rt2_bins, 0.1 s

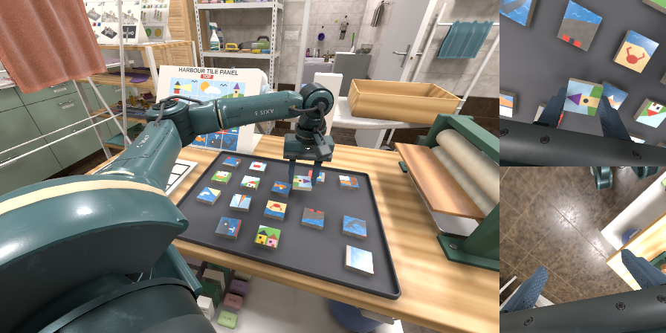R 380 -338 1098, 0 0 -100, 0 100 0, 110. L 487 307 857, 1 -1 -100, -64 77 -1, 47. Base. Head 49 34. Camera 88 66 1197, 55 62 -56, 75 -66 0

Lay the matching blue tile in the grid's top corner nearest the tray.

0 128 128 128 128 128 128 0 117 147 131 128 130 148 174 128 128 128 128 128
